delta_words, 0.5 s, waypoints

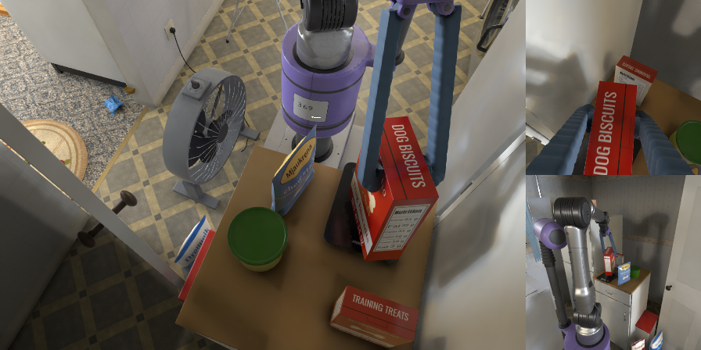R 205 561 299, 4 85 -52, -100 0 -7, 72. Camera 1331, -4 88 47, 100 5 0

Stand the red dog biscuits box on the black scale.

R down 15 away 2 tipaway 2 close 4
